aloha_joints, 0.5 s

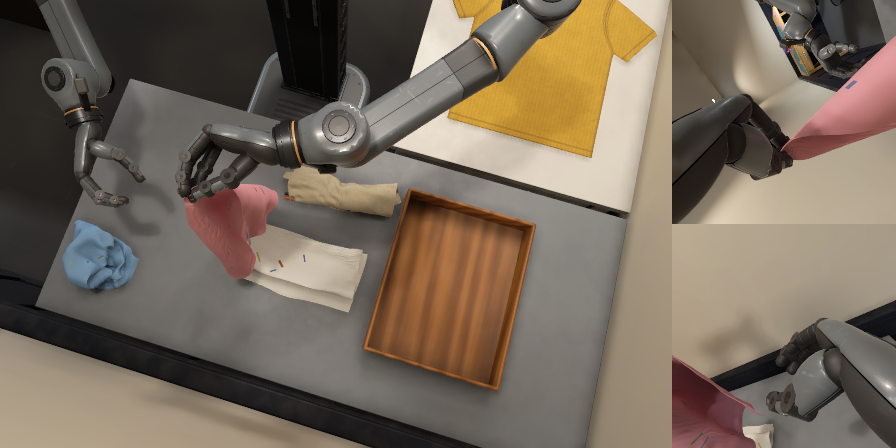R joints 16 54 -47 101 -17 -6 144, 595 -101 265, 24 89 -39, 97 -26 -1, 34, tips 17 21 123, 26 72 124, 6 72 124, -15 72 121. L joints 43 80 -52 112 -6 22 2, 604 104 496, 88 -43 -17, 44 90 0, 0, tips 14 -43 123, 24 -50 125, 6 -51 125, -13 -48 121. Torso joints 819. Base. Camera 721 349 1165, -19 -6 -98, -30 95 0
[0.747, 1.392, -0.903, 1.959, -0.113, 0.383, 0.029, 0.00, 0.014, -0.043, 0.123, 0.024, -0.050, 0.125, 0.006, -0.051, 0.125, -0.013, -0.048, 0.121, 0.277, 0.941, -0.821, 1.762, -0.297, -0.102, 2.518, 0.36, 0.017, 0.021, 0.123, 0.026, 0.072, 0.124, 0.006, 0.072, 0.124, -0.015, 0.072, 0.121, 0.819, 0.000, 0.000, 0.000]

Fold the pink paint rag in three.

[0.819, 1.372, -0.959, 1.820, -0.127, 0.711, 0.016, 0.00, 0.020, -0.066, 0.112, 0.023, -0.033, 0.117, 0.006, -0.043, 0.121, -0.013, -0.048, 0.121, 0.350, 0.969, -0.869, 1.701, -0.251, 0.025, 2.512, 0.35, 0.017, 0.021, 0.123, 0.026, 0.073, 0.124, 0.006, 0.073, 0.125, -0.015, 0.072, 0.121, 0.819, 0.000, 0.000, 0.000]
